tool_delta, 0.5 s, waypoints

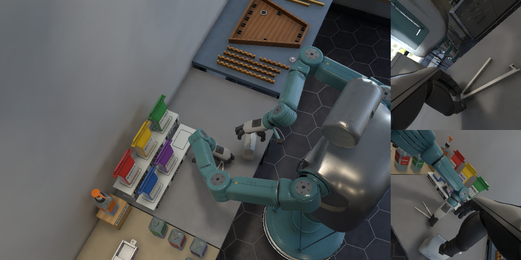R 143 1390 661, 0 100 0, -98 0 19, 77, tips 15 1 125, 21 93 126, 4 93 125. L 26 1621 659, 2 100 8, -98 0 22, 24, tips 15 -27 124, 21 -66 125, 4 -66 125. Base. Camera 1641, -6 89 45, 100 6 0

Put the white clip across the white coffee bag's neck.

R500500500t500500500i500500500m500500500 L500500507500500501492t500494500i500504500m500504500 B500500500
